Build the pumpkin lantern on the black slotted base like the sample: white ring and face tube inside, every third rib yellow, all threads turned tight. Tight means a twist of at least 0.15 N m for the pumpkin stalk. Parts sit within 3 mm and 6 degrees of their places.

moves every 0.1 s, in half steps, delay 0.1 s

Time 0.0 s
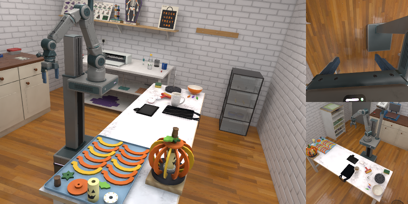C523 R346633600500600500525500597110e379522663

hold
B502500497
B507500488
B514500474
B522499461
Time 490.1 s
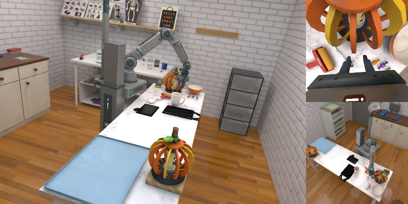C523 R587672750492598516589500546038e533548726

R521514522500484500500e518526511
R513508514e510514507
Re503504503
hold
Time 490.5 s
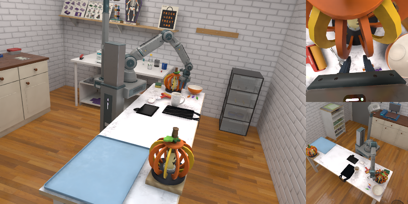C523 R590674754490598515583500555038e537553728

hold
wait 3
R498500508
R494500513
R494500515
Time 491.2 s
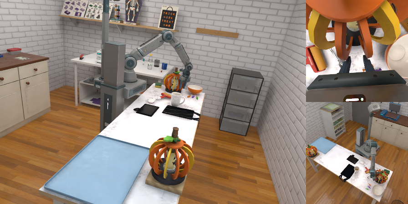C523 R590674755490598515584500555038e537553729

R495500511
hold
R498500501
hold
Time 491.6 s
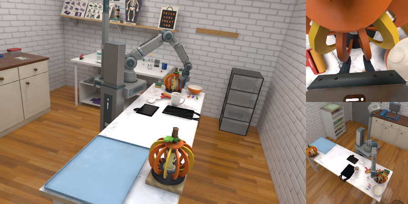C523 R589674757490598515584500555038e536553730

hold
hold
R499500502
hold
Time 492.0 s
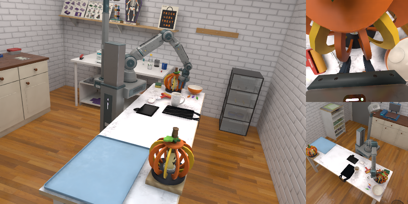C523 R589674757490598515584500555038e536552730

hold
hold
R498500501
hold
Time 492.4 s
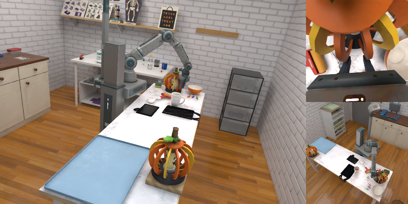C523 R589674757490598515584500555038e536552730

R499500502
R499500502
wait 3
R500500500
hold
R501500498
hold
R502500499
R502500499
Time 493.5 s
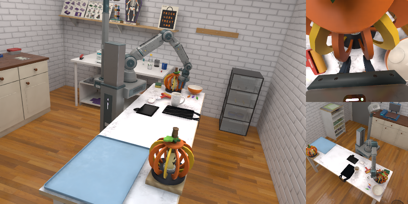C523 R589674757490598515584500555038e536552730

hold
R501500498
R501500498
R501500498
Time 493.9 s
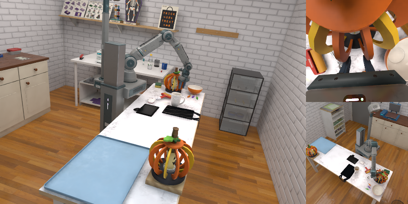C523 R589674757490598515584500555038e536553730

R501500498
R501500498
R501500498
hold
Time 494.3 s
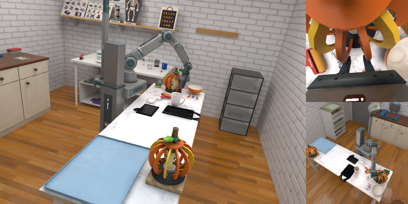C523 R589674757490598515584500555038e536553730

R502500499
hold
R501500496
R503498490
